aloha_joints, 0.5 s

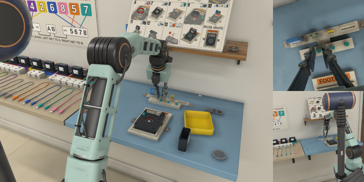R joints -24 31 -10 78 7 53 -1, 647 187 46, 31 9 -95, 25 -97 -1, 20. Torso joints 143. Base. Camera -148 -317 578, 68 56 -48, 63 -77 -1
[-0.417, 0.540, -0.179, 1.362, 0.115, 0.922, -0.024, 0.15, 0.143, 0.000, 0.000, 0.000]

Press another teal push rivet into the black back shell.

[-0.414, 0.550, -0.177, 1.365, 0.117, 0.907, -0.026, 0.15, 0.143, 0.000, 0.000, 0.000]
